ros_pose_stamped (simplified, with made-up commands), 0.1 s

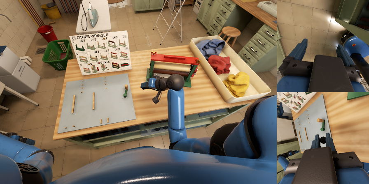R 483 -117 1006, 51 48 -71, -3 -82 -57, 21. L 321 670 797, 0 0 -100, 0 -100 0, 94. Base. Head -10 58. Camera 98 -12 1572, 52 -9 -85, -17 -99 0
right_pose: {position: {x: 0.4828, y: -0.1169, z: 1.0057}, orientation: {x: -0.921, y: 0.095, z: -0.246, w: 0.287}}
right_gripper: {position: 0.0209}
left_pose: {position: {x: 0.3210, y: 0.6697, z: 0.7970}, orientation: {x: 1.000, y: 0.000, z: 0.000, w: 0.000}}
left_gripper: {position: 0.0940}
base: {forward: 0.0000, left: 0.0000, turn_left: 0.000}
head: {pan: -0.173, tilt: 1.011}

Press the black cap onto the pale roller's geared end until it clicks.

right_pose: {position: {x: 0.4856, y: -0.1648, z: 1.0135}, orientation: {x: -0.912, y: 0.174, z: -0.225, w: 0.297}}
right_gripper: {position: 0.0128}
left_pose: {position: {x: 0.3211, y: 0.6695, z: 0.7971}, orientation: {x: 1.000, y: 0.000, z: 0.000, w: 0.000}}
base: {forward: 0.0000, left: 0.0001, turn_left: 0.000}
head: {pan: -0.174, tilt: 1.011}
